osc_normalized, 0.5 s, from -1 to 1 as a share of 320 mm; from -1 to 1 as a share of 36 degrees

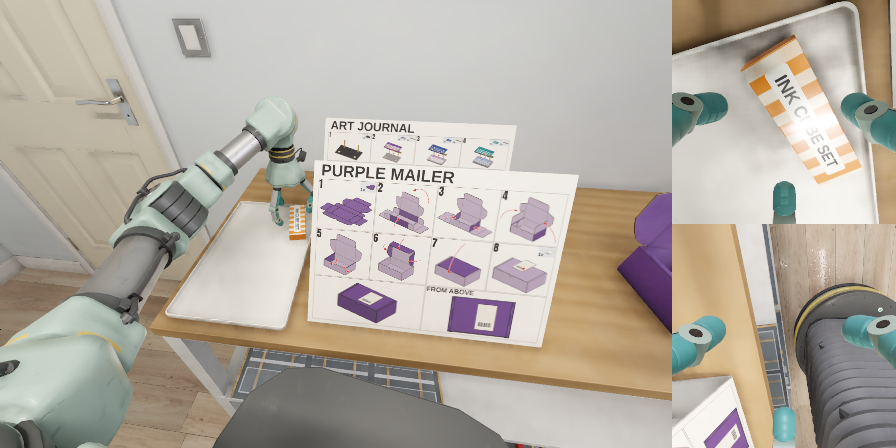R 340 -390 150, 0 0 -100, -88 47 0, 85, tips 0 -51 147, 44 25 147, -44 26 146. L 619 298 48, -1 0 -100, 39 -92 0, 83, tips 0 50 146, 43 -25 147, -43 -24 147. Base. Head 16 40. Camera 107 23 477, 73 21 -64, 28 -96 0

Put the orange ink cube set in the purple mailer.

[0.000, 0.000, 0.000, 0.000, 0.000, 0.000, -0.21, 0.000, 0.000, 0.000, 0.000, 0.000, 0.000, 0.000, 0.000, 0.000, 0.001, -0.002, -0.068, 0.004, -0.006, 0.000, -0.17, 0.000, 0.000, 0.000, 0.000, 0.000, 0.000, 0.000, 0.000, 0.000, 0.000, 0.000, 0.000, 0.000, 0.000]
